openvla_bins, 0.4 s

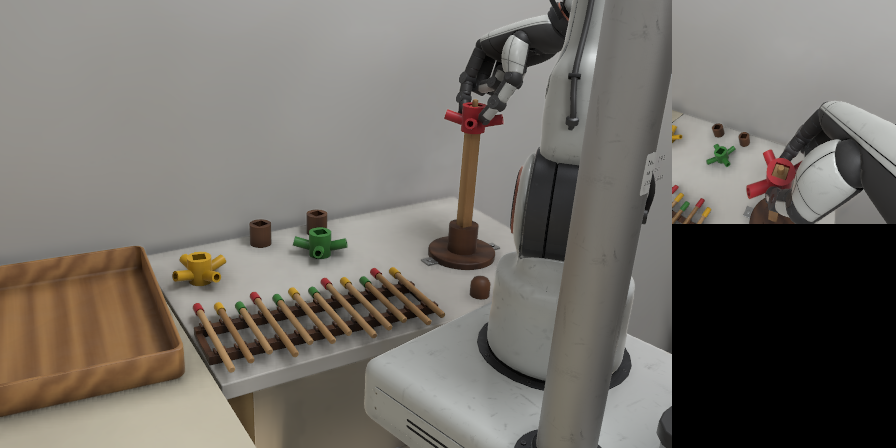R 246 -202 1299, -42 90 13, -48 -34 81, 21, tips 20 37 176, 21 94 177, 9 64 89, -15 61 80, -31 60 72. Base. Camera 617, 2 -92 -40

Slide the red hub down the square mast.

127 182 152 128 128 128 11 128 128 128 128 128 128 128 128 128 128 128 128 128 128 128 128 128 128
